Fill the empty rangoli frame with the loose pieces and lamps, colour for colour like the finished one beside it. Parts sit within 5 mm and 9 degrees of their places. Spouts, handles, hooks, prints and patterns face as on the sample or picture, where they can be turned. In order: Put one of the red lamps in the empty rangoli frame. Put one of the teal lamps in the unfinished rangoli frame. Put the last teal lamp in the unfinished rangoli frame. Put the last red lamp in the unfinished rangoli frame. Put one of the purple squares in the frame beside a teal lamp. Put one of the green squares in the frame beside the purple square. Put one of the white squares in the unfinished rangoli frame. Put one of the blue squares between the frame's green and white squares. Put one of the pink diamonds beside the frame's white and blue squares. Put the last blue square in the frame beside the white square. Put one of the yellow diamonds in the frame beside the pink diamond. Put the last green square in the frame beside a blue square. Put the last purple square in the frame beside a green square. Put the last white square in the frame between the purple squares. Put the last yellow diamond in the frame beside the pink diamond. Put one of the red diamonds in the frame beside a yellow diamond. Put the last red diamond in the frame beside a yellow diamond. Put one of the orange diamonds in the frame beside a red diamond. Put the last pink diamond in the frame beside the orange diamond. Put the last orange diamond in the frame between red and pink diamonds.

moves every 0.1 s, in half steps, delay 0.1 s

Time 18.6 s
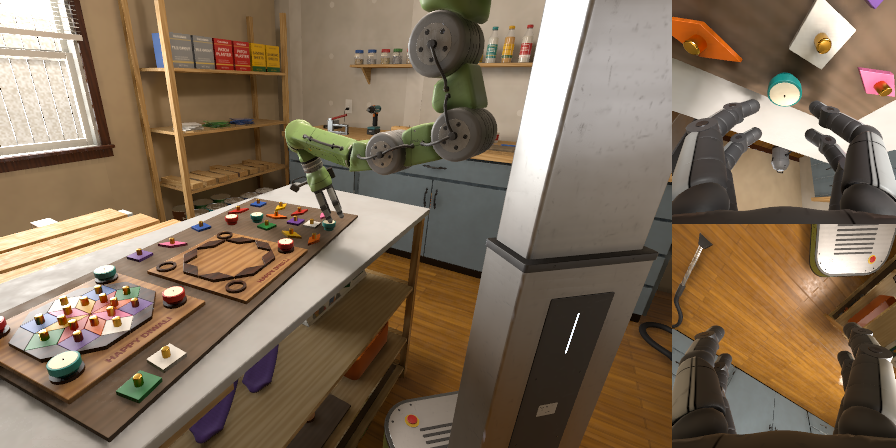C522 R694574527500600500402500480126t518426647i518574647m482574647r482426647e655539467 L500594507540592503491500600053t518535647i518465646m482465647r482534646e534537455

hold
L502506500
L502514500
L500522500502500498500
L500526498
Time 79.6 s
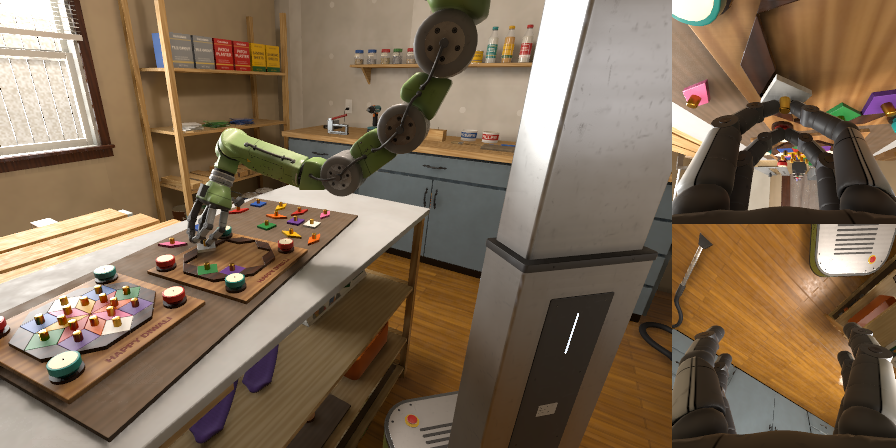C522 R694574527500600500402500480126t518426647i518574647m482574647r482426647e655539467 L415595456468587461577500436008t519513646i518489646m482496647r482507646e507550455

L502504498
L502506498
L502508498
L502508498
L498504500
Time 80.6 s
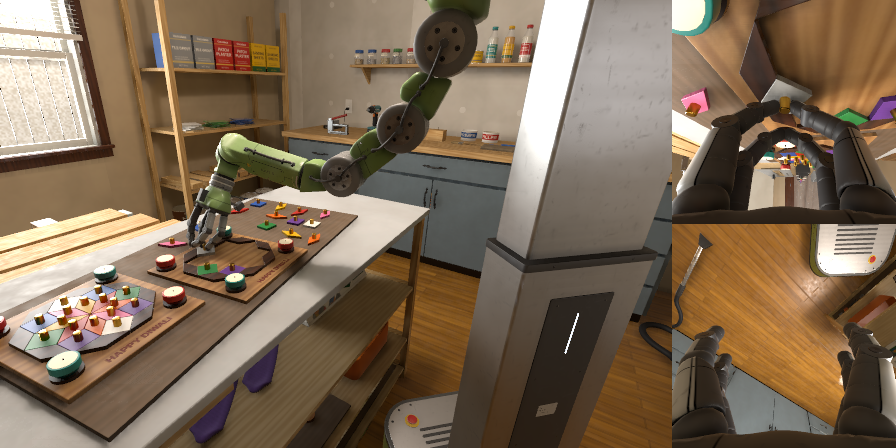C522 R694574527500600500402500480126t518426647i518574647m482574647r482426647e655539467 L414598456468587462576500435008t519513646i518489646m482496647r482507646e507550455

Lt500501500i500501500m500501500r500499500
Li500499500m500499500r500501500
Lt500501500i500498500m500498500r500501500
Lt500502499i500498499m500498499r500502499
Li500497499m500498499r500503499
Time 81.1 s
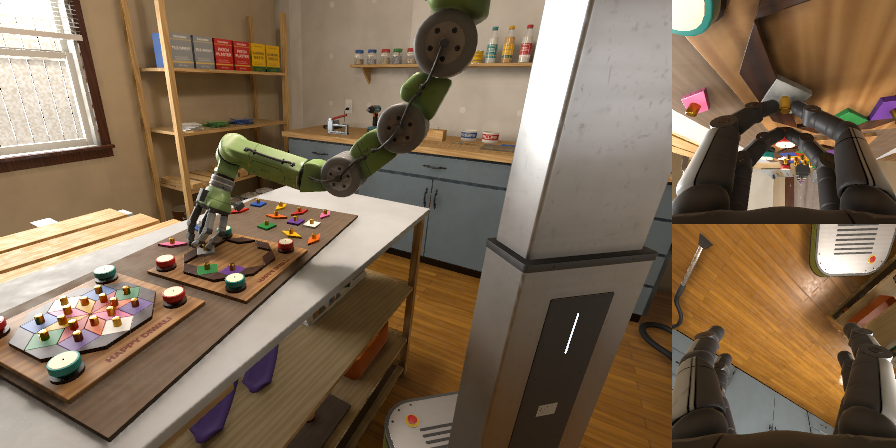C522 R694574527500600500402500480126t518426647i518574647m482574647r482426647e655539467 L414598456468587462576500435013t519515646i518486646m482493647r482509646e507550455

Lt500506500i500495500m500491500r500509500
Lt500504501m500488501
Lt500501501m500490501
Lm500495500r500503500
L502496498
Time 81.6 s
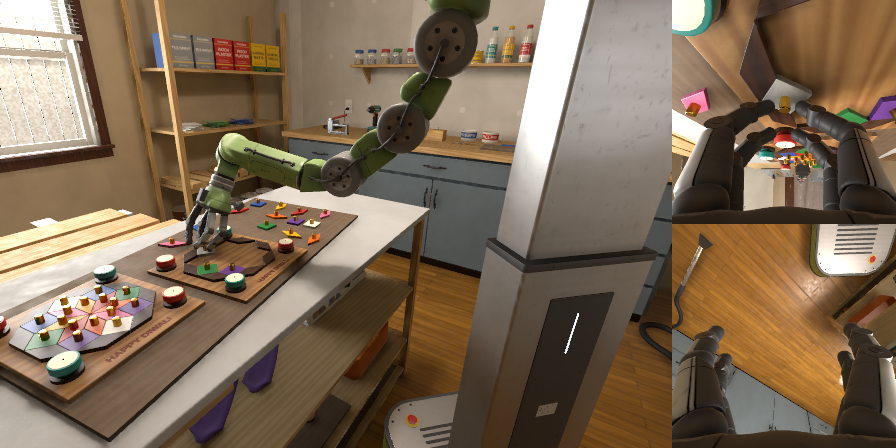C522 R694574527500600500402500480126t518426647i518574647m482574647r482426647e655539467 L414598456468587462576500435020t519518647i518482646m482482647r482518647e507550455

L502490498
L502480502500502500500
L502470510500504500500
L505466530502510498500
L508472554504520496500
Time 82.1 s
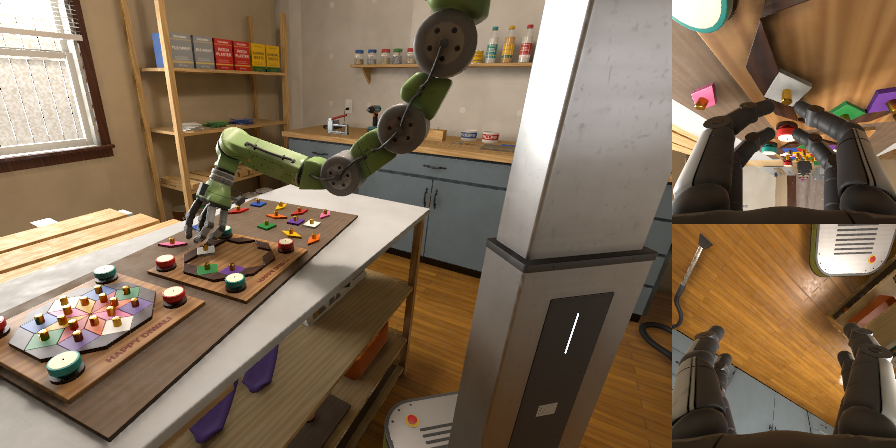C522 R694574527500600500402500480126t518426647i518574647m482574647r482426647e655539467 L415592461466587465572500431020t519518647i518482646m482482647r482518647e507549456

L510480580506530494500
L511490602506538494500
L513496616506544496500
L515498617506544498500
L515498615506544498500
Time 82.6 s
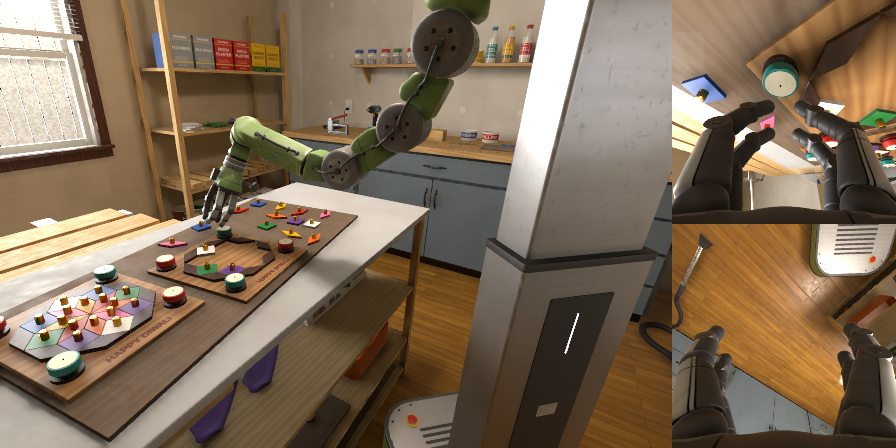C522 R694574528500600500402500480126t518426647i518574647m482574647r482426647e655539467 L417590487461590480546501411020t519518647i518482646m482482647r482518646e508548463

L515496617504546500500
L515498617504546504500
L515498617504546504500
L517496619504544506500
L517496619504544508500
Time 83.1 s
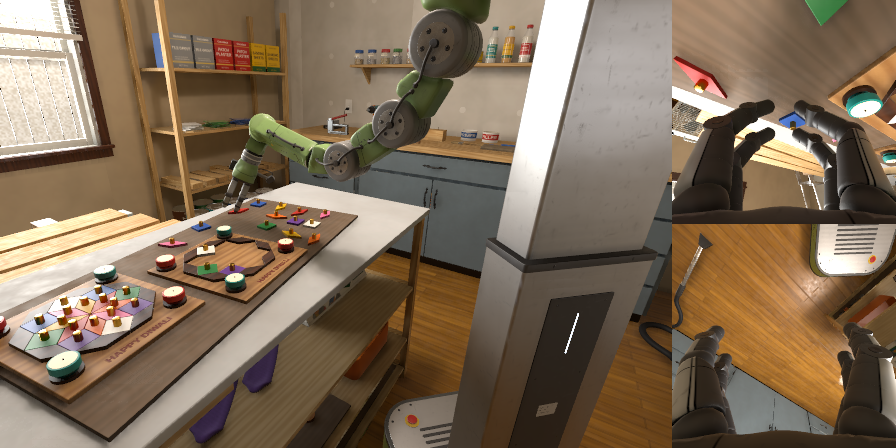C522 R694574527500600500402500480126t518426647i518574647m482574647r482426647e655539467 L421590520455589500506503400020t519518647i518482646m482482647r482518646e509545473

L519496619502546510500
L519496619503546512500
L517498615503542514500
L517502609503540516500
L516508595501536514500
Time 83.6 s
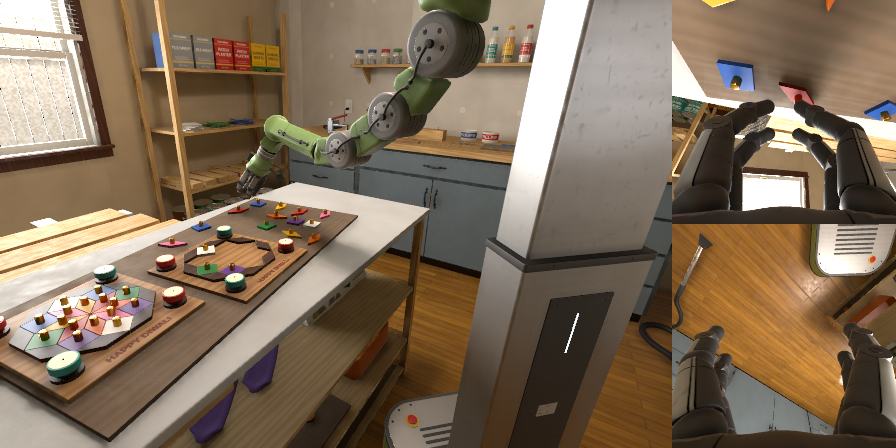C522 R694574528500600500402500480126t518426647i518574647m482574647r482426647e655539467 L425590552449584520467502406020t519518647i518482646m482482647r482518646e510539484

L513514573501528512500
L510514546502516508500
L505510518502508504500
L502504504
hold
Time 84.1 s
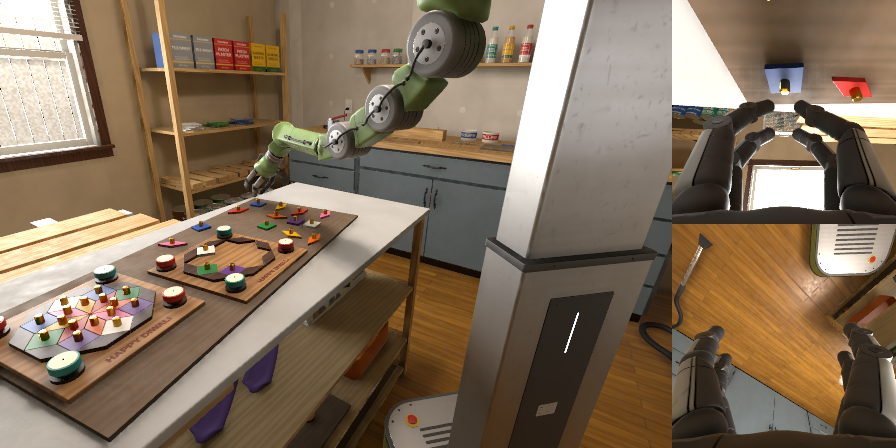C522 R694574528500600500402500480126t518426647i518574647m482574647r482426647e655539467 L427593564448581527453500411020t519518647i518482646m482482647r482518646e510536489

hold
hold
L500506498
L500514498
L500522496
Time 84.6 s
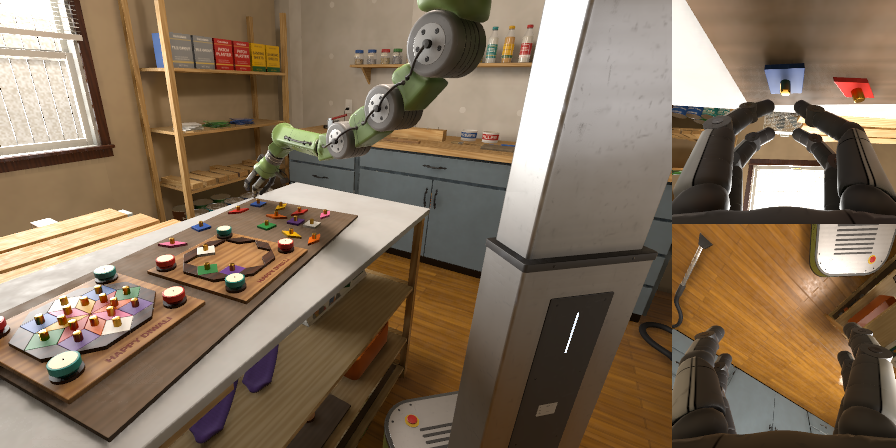C522 R694574527500600500402500480126t518426647i518574647m482574647r482426647e655539467 L427595564448581527454500411020t519518647i518482646m482482647r482518646e510535489

L500526496
L502520498
L502512498
hold
hold
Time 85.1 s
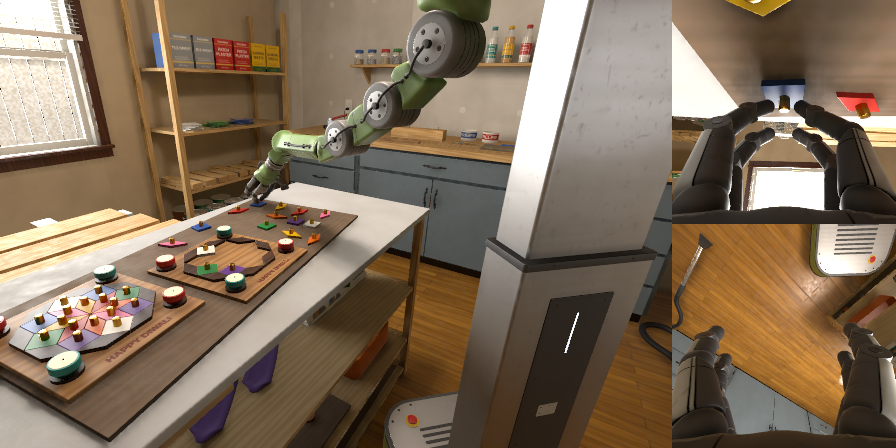C522 R694574527500600500402500480126t518426647i518574647m482574647r482426647e655539467 L427600564448581527454500411020t519518647i518482646m482482647r482518646e509534489

hold
L502498498t500495500i500504500m500506500r500495500
hold
Lt500495500i500504500m500506500r500495500
Lt500495500i500504500m500506500r500495500
Lt500495500i500504500m500506500r500495500
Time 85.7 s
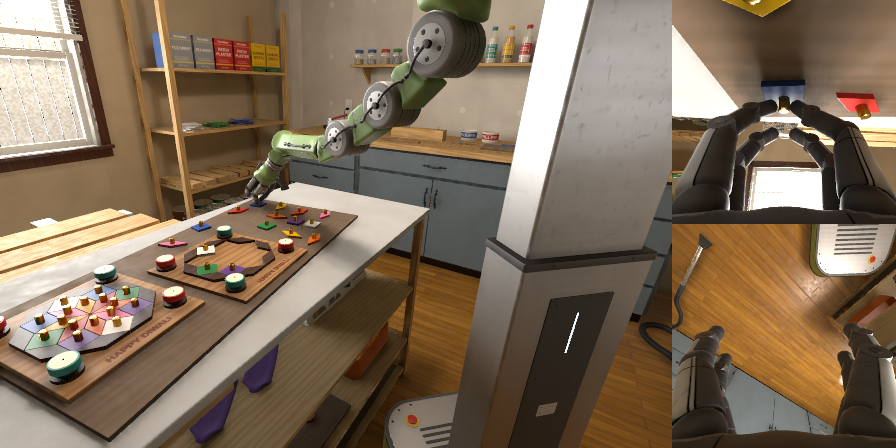C522 R694574527500600500402500480126t518426647i518574647m482574647r482426647e655539467 L427600564448581527454500411011t519513647i518486646m482488647r482513647e509534489

Lt500500499i500499500m500506500r500495500
Lm500506500r500495500
Lr500495500
Lt500498499i500503499m500503498r500498499
Lt500494498i500509497m500507495r500493496
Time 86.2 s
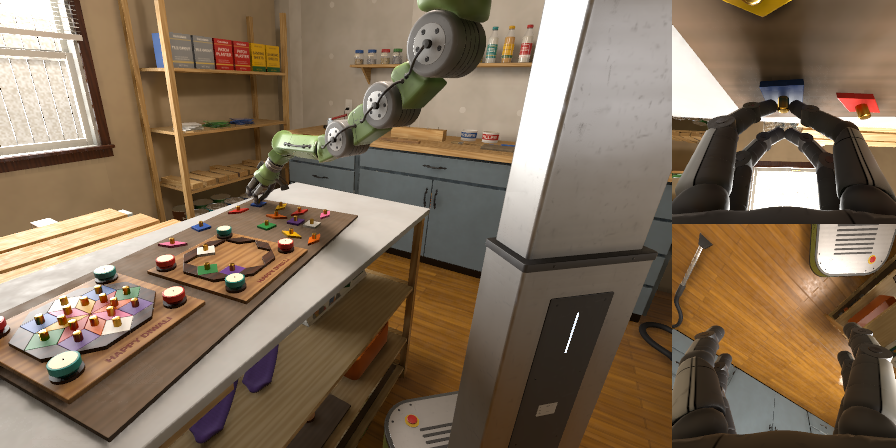C522 R694574528500600500402500480126t518426647i518574647m482574647r482426647e655539467 L427600564448581527453500411012t519513646i518485647m482494648r482508647e509534490

Lt500491497i500513495m500512493r500489494
Lt500491497i500514495m500513494r500488494
L502492498i500513495
L502482498
L502468496
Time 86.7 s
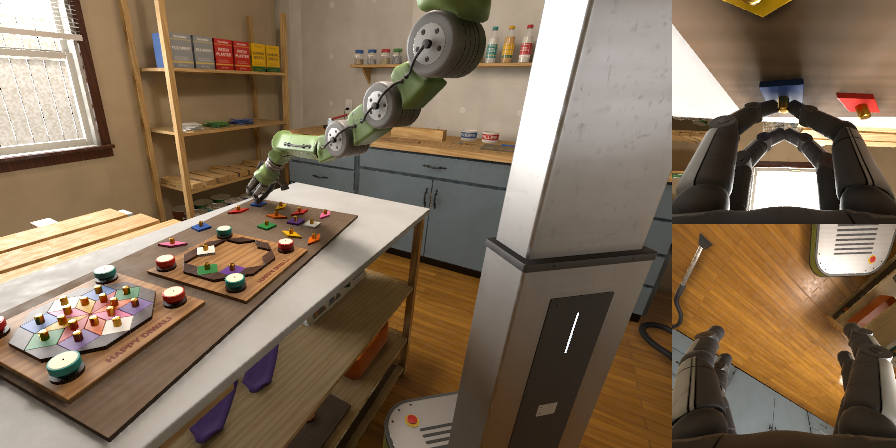C522 R694574527500600500402500480126t518426647i518574647m482574647r482426647e655539467 L427599564448581527454500411008t519511646i518487646m482496646r482507646e509535489

L502454490500496500500
L499448472500490500500
L496456448500482500500
L492472422500472500500
L489486400500464500500
